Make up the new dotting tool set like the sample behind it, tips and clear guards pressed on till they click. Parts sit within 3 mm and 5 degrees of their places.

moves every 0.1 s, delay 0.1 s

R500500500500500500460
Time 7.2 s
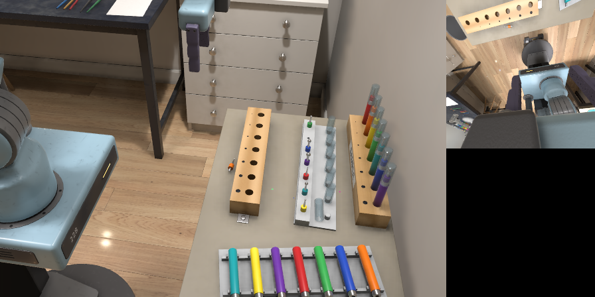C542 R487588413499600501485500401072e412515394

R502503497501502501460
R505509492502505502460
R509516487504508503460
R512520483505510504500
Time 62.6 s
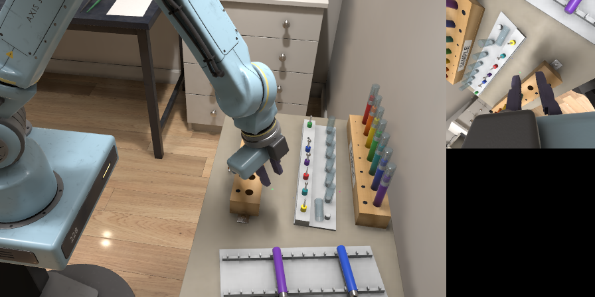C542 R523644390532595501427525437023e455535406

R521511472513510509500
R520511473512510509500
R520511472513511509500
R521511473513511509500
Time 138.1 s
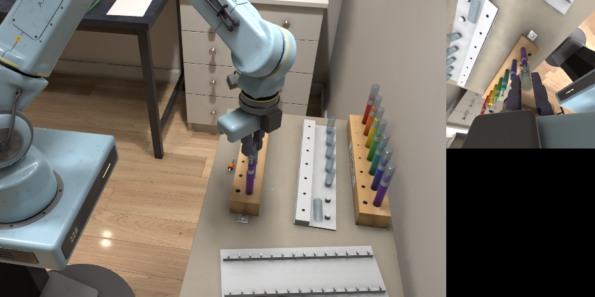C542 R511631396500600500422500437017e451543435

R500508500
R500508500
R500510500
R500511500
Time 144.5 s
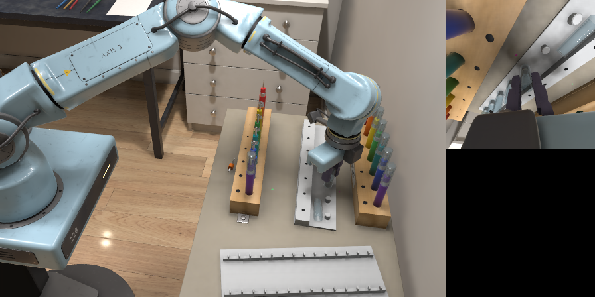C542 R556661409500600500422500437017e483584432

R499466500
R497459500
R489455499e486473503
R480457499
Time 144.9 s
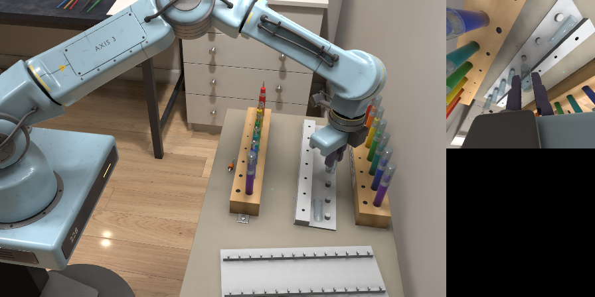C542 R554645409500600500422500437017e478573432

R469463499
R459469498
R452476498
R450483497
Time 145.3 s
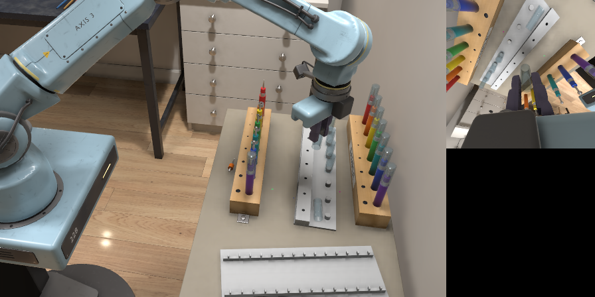C542 R539630409501600500422501437017e464555436

R449490497e462470511
R450495497
R461498498499500500500
R474500498
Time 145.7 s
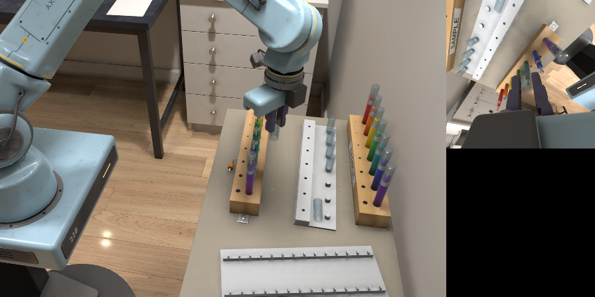C542 R520626408500600501422501437017e451546439

R487501500
hold
hold
hold
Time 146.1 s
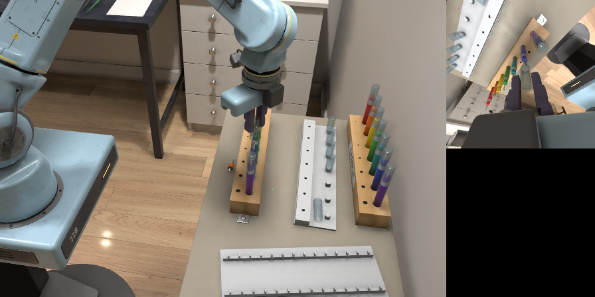C542 R513626407500600500422500437017e446542440

R501502500
R501505500
R500508500
R500510500
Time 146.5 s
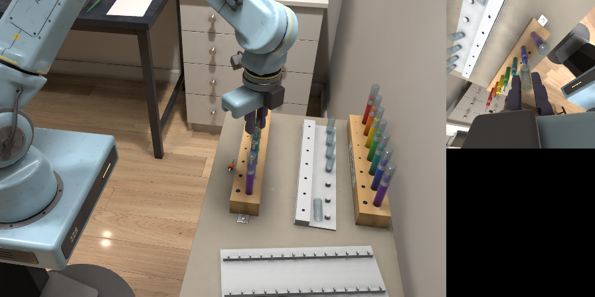C542 R513627407500600500422500437017e447542440

R500511500
R500512500
R500510499
R500508500
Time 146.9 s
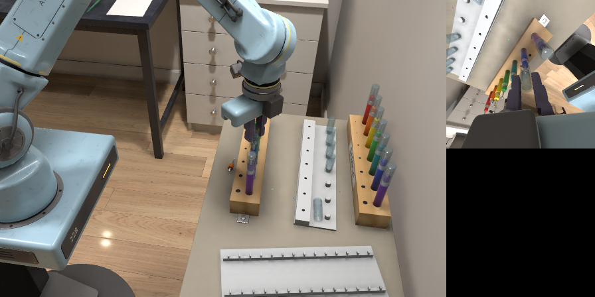C542 R513633407500600500422500437017e449545441

R500508500
R500508500
R500510500e504506504
R500511500e505507505
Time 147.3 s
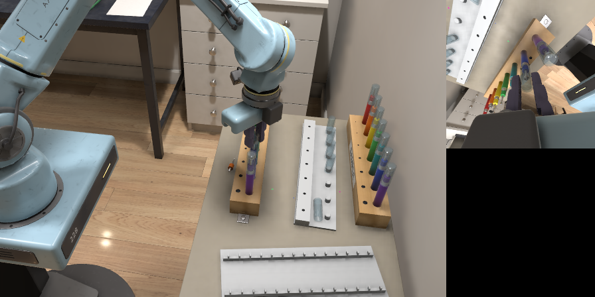C542 R513636407501600500422500437017e450546441

R500510501
R500506500
R500506500
R500505500
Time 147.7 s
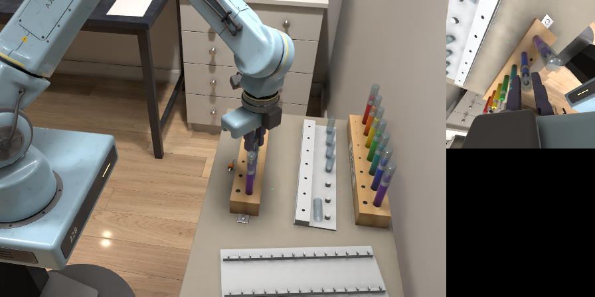C542 R513638407501600500422500438017e451548442

R500503500
R500501500
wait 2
R501501501500500500510
R502501501500500500509
R501501501
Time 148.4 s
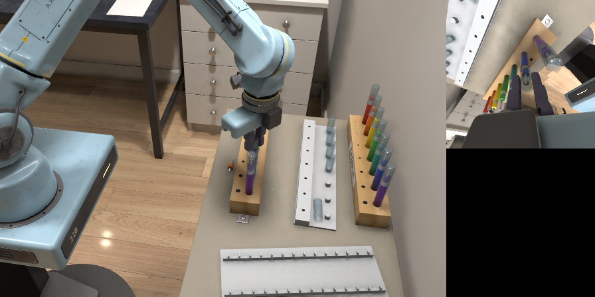C542 R513638407500600500422500437017e451548442

hold
hold
hold
hold
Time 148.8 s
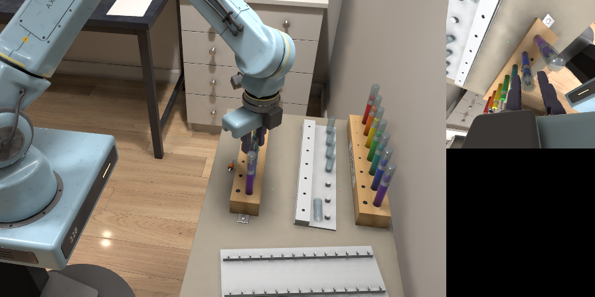C542 R513638408500600500422500437026e451548443

hold
hold
hold
hold
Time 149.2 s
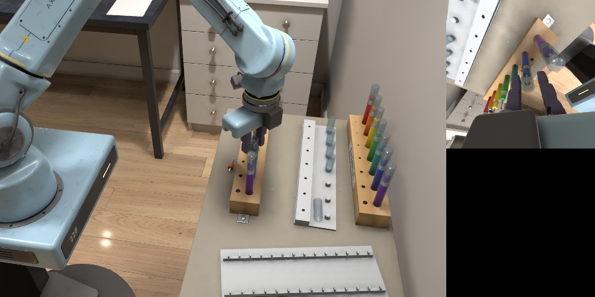C542 R513638408501600500422500437026e451548443

hold
R500491500
R501481500
R502473501
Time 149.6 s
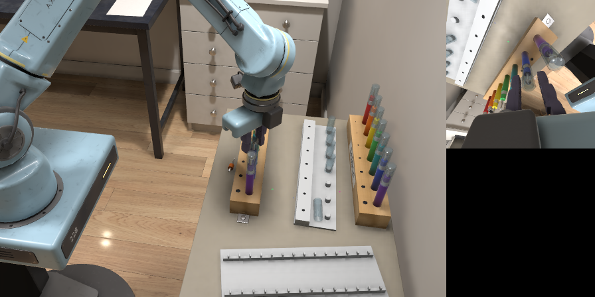C542 R513637407500600500422500437026e451547442

R506471502500499500500
R519478506500497500500
R533490510500494500500
R540508513500493501500e528525501
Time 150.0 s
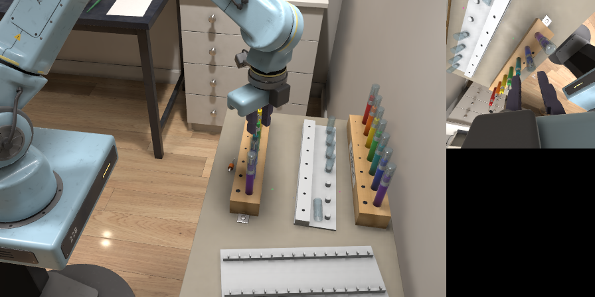C542 R517626409501600500423501436026e449544440

R539521513500493500500
R538529513500494500500
R538532512501494500500
R536532511501494500500
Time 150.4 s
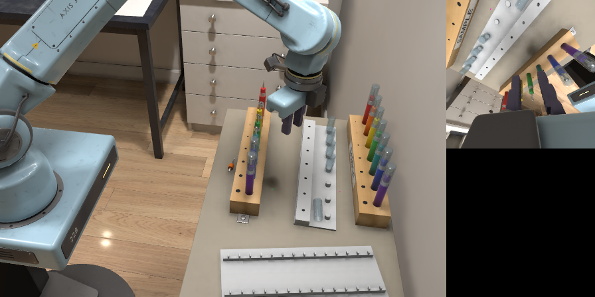C542 R534632414500600499430499428026e462556440

R536533511500494499500
R535532511500494499500
R532529510501494500500
R524522507501496500500
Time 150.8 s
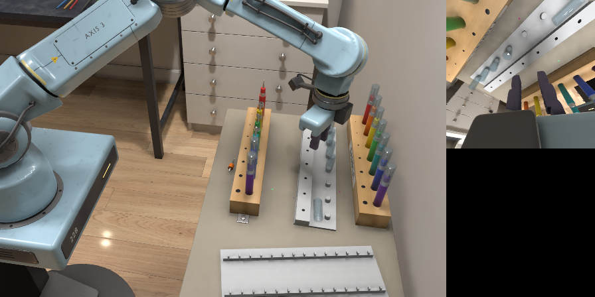C542 R550646419500600499437499422026e475572437

R516516505500498499500
R508508503500499499500
hold
hold
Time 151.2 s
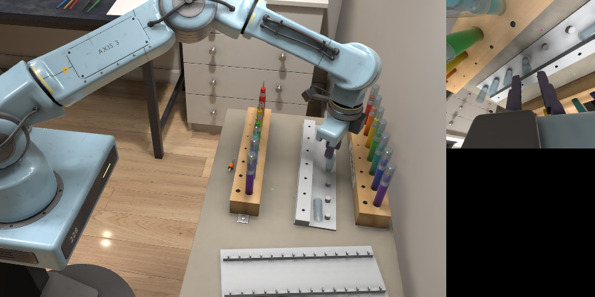C542 R558653421500600500441500419026e481581434

hold
hold
hold
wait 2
R500506500
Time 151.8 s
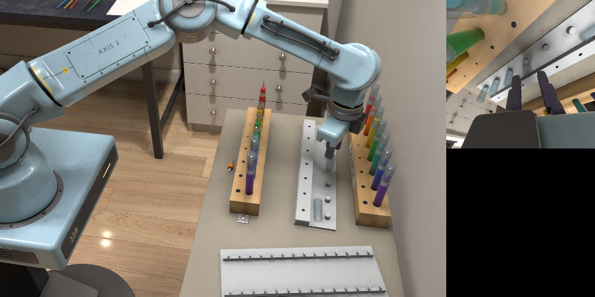C542 R558653421500600500441500419026e481581434

R500512500
R500514500
R499513500e501508504
R499512500e501508504
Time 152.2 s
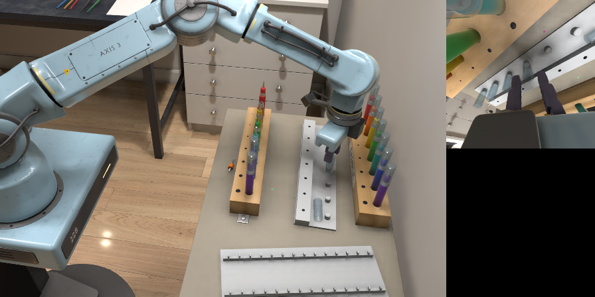C542 R558657422500600500441500419026e481583434

R500509500
R500505498
R499502498
hold
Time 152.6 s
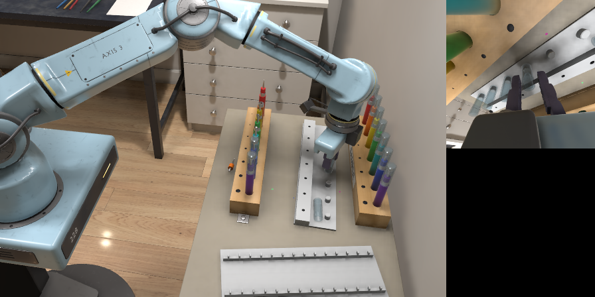C542 R558661421500600500441500420026e482585435

hold
R500500500500500500474
hold
hold
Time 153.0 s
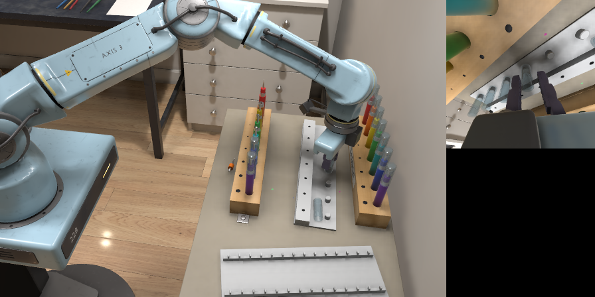C542 R558661421500600500441500419025e482585435

hold
hold
hold
R500490500
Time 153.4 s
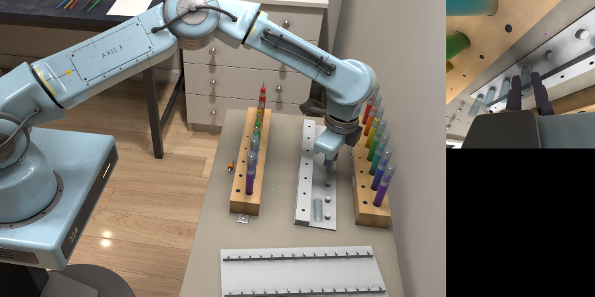C542 R558661421500600500441500420017e482585435

R500478500
R499465500
R497458500
R490455500500501500500
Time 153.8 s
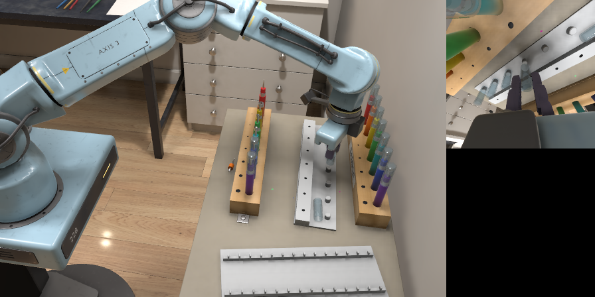C542 R557652421500600500441500420017e480580434

R480457499500503500500e479467507
R467462498500504500500e471462513
R458469497500505501500e465460513
R453476496499506501500e462462513
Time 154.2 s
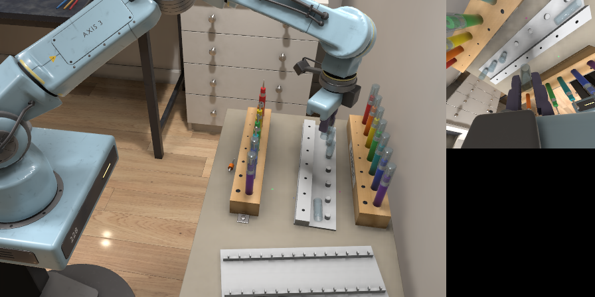C542 R546632420501600501437501422017e467561438

R450483496499506500500e460465513
R448490497500506500500e459468511
R450495496500505501500e463474508
R461498497499504501500
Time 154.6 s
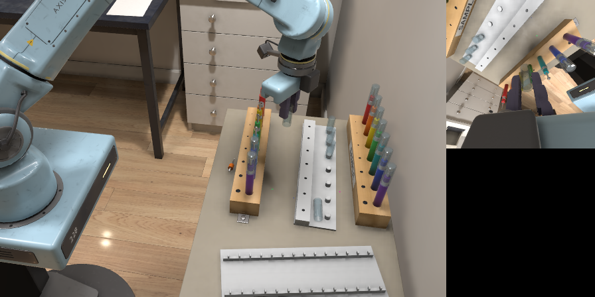C542 R527626419501600501431501428017e453549442

R473500498499503500500
R487501499
R496501500500501501500
R500501500
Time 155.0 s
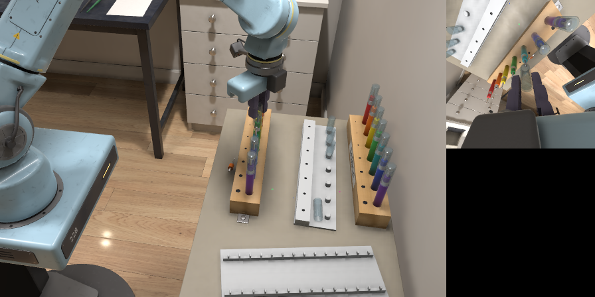C542 R515626418501600500428500431017e444543444

hold
hold
R500502500
R500505500
